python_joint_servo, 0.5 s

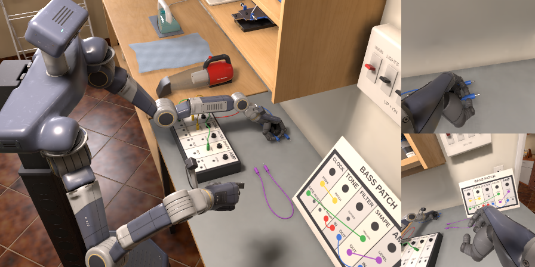R joints 57 46 -39 99 77 -83 31, 511 -209 1122, 0 78 -62, 100 0 0, 9, tips 17 30 106, 18 64 108, 6 44 75, -10 40 66, -21 39 60. L joints 8 48 8 38 10 -41 20, 740 263 854, 26 -42 -87, -86 -51 0, 0, tips 18 -35 106, 20 -56 107, 7 -44 65, -10 -41 58, -21 -40 53. Torso joints 627. Base. Camera 490 -1014 2053, -4 74 -67, 100 2 -3
right.servo_j([0.997, 0.808, -0.683, 1.734, 1.351, -1.455, 0.542])
right.gripper.move(0.009)
right.move_thumb(0.017, 0.030, 0.106)
right.move_index(0.018, 0.064, 0.108)
right.move_middle(0.006, 0.044, 0.075)
right.move_ring(-0.010, 0.040, 0.066)
right.move_little(-0.021, 0.039, 0.060)
left.servo_j([0.134, 0.832, 0.144, 0.667, 0.181, -0.722, 0.355])
left.gripper.move(0.000)
left.move_thumb(0.018, -0.035, 0.106)
left.move_index(0.020, -0.056, 0.107)
left.move_middle(0.007, -0.044, 0.065)
left.move_ring(-0.010, -0.041, 0.058)
left.move_little(-0.021, -0.040, 0.053)
torso.move(0.627)
base.move(0.000, 0.000, 0.000)

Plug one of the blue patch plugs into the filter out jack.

right.move_ring(-0.010, 0.041, 0.066)
left.servo_j([0.099, 0.923, 0.026, 0.925, -0.035, -1.154, 0.398])
left.move_thumb(0.020, -0.050, 0.097)
left.move_index(0.022, -0.042, 0.099)
left.move_middle(0.007, -0.045, 0.063)
left.move_ring(-0.010, -0.043, 0.056)
left.move_little(-0.021, -0.041, 0.052)
